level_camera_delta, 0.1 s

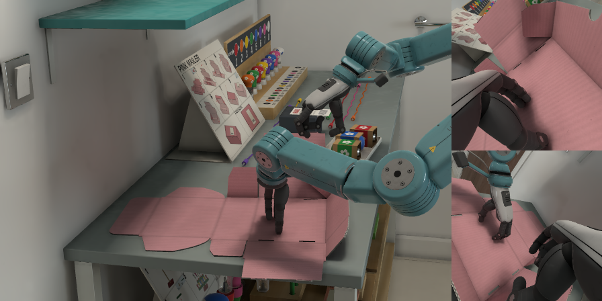R 195 497 1618, -6 100 -2, -96 -6 -28, 29, tips 16 17 107, 16 77 108, 6 43 74. L 88 635 1484, -1 100 0, 6 0 -100, 58, tips 16 -11 125, 21 -84 125, 4 -84 125. Base. Camera 653, -1 30 95, 100 3 0

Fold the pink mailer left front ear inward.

R509504490502517497500t500500500i500500499m500500500 L502511497500500499499t500499500i500500500m500499501 B500500500
